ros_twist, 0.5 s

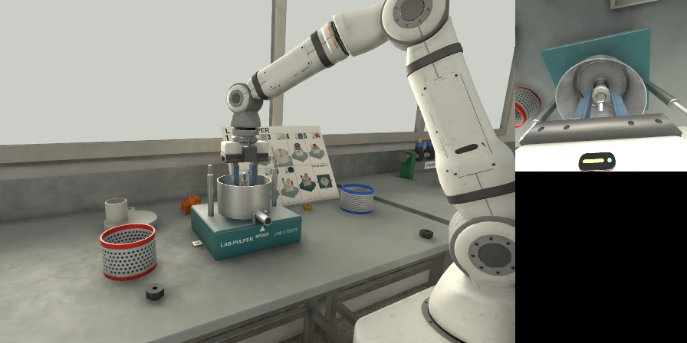R 495 253 129, 0 0 -100, -10 -99 0, 33. Camera -162 568 332, 86 -46 -21, -47 -88 2

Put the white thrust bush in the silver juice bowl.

twist: {linear: {x: -0.002, y: 0.001, z: -0.036}, angular: {x: 0.00, y: 0.00, z: 0.00}}
gripper: {position: 0.027}
